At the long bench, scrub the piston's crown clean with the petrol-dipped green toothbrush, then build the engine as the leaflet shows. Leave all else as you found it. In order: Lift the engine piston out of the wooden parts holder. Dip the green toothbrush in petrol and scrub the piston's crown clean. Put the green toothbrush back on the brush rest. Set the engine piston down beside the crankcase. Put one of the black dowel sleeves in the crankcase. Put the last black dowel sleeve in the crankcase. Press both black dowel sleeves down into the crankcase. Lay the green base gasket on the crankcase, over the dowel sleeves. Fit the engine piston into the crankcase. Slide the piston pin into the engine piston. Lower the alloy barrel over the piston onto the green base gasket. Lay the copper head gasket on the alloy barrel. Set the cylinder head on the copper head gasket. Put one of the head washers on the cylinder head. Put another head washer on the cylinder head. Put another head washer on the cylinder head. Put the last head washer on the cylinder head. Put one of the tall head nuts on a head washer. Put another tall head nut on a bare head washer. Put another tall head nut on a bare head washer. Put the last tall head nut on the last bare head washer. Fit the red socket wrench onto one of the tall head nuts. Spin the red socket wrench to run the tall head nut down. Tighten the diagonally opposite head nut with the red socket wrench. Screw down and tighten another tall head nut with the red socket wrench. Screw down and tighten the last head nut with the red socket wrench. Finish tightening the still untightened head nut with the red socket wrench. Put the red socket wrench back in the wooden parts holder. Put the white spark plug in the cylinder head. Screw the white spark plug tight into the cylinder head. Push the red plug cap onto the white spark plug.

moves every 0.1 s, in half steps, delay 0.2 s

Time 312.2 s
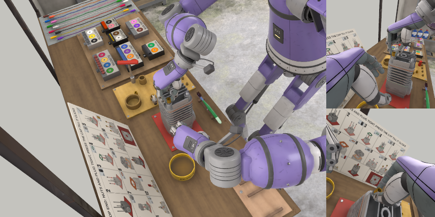C553 R488668383496600498404495471001t517535624i516559625m506545562r490543556e495648460 L506670352514578561591514462049t515485624i524422626m506421625r490459566e593638325

Rt500498500i500502500
Rt500498500i500502500
Rt500495500i500505500m500500502r500499502
Rt499495500i499504500r500499505
Rm500499507r500499505
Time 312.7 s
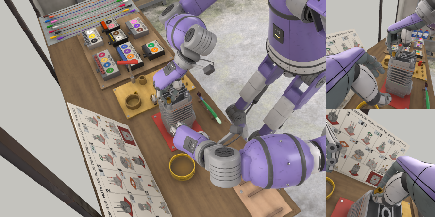C553 R488668383496600499404496471006t516532624i516562625m506545563r490542556e495648460 L506670352514578561591514462049t515485624i524422626m506421625r490459566e593638325

Rm500499504r500499506
Rm500499507r500499505
Rm500500505r500499504
R500498500m500500505
R500484500e487476499
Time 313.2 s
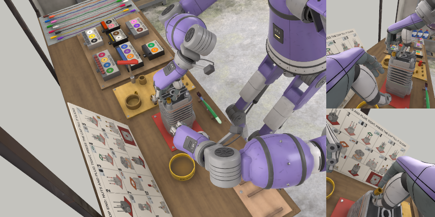C553 R488668383496600498404495471011t516528624i515565625m506543571r490540565e495648460 L506670352514578561591514462049t515485624i524422626m506421625r490459566e593638325

R500468504e480458502
R496462526500496500500e470450526
R489466554500492500500e463448558
R486492587500490500500m500500501e459450600
R486520607501488498500e473472627
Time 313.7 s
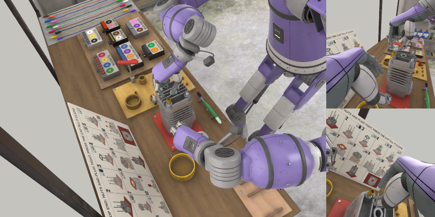C553 R487661389495600498405495468011t516528624i515565625m507543574r490540566e489638466 L506670352514578561591514462049t515485624i524422626m506421625r490459566e593638325

R488544614501488498500e495500638
R490554613501488498500
R496566609503488499500
R501570602500486500500
R506576596500486500500
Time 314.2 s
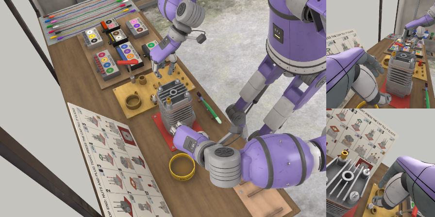C553 R484672418496600498409495458011t516528624i515565625m507543574r490540566e489637502 L506670352514578561591514462049t515485624i524422626m506421625r490459566e593638325

R508582590500488500500
R513592583500488500500
R519596575500488500500
R525592556500488500500
R526588541501490498500
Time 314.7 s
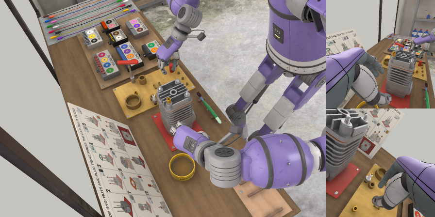C553 R487695442496600497415495447011t515528624i515565625m507543574r490540566e504638531 L506670352514578561591514462049t515485624i524422626m506421625r490459566e593638325

R519566523501494498500
R511542509500496500500
R506522502
hold
hold
